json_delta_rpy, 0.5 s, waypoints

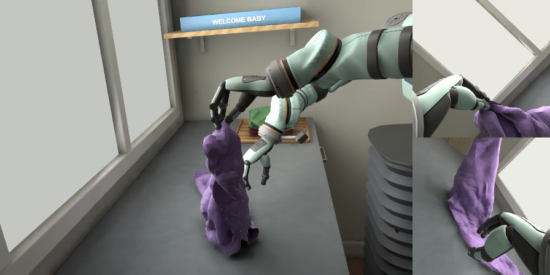R 497 155 862, 1 0 -100, 85 52 1, 32, tips 12 18 105, 18 62 105, 4 61 105. L 530 386 1098, 50 0 -87, -87 1 -50, 0, tips 12 -33 106, 19 -43 106, 4 -43 107. Base. Camera 421 1014 1290, 21 -92 -32, -98 -19 -9

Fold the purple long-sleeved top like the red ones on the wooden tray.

{"right": {"position": {"x": -6.2, "y": -31.7, "z": 0.0}, "rotation": {"roll": -0.1, "pitch": 0.1, "yaw": 0.0}, "thumb": {"thumb_x": 0.0, "thumb_y": 0.6, "thumb_z": 0.0}, "index": {"index_x": 0.0, "index_y": 0.1, "index_z": 0.0}, "middle": {"middle_x": -0.1, "middle_y": -0.3, "middle_z": 0.1}}, "left": {"position": {"x": -6.6, "y": -31.8, "z": -0.6}, "rotation": {"roll": -0.1, "pitch": 0.1, "yaw": 0.2}, "thumb": {"thumb_x": 3.9, "thumb_y": -32.4, "thumb_z": -14.7}, "index": {"index_x": -3.8, "index_y": 20.1, "index_z": -10.2}, "middle": {"middle_x": 0.2, "middle_y": 11.7, "middle_z": -6.7}}, "base": {"forward": 5.6, "left": 33.4, "turn_left": -0.2}}
